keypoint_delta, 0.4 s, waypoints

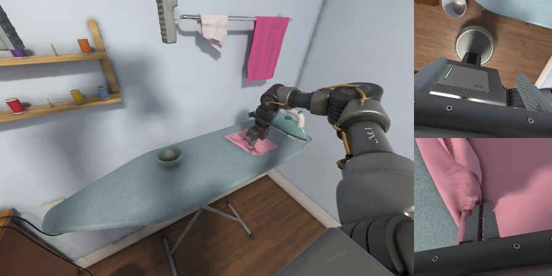R 232 497 636, -12 98 17, 82 1 57, 4. L -93 2 163, 0 100 0, 88 0 48, 110. Camera 1392, 0 58 81, 100 0 0

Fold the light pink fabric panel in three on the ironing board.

R501497502502499499495500494 L500500500
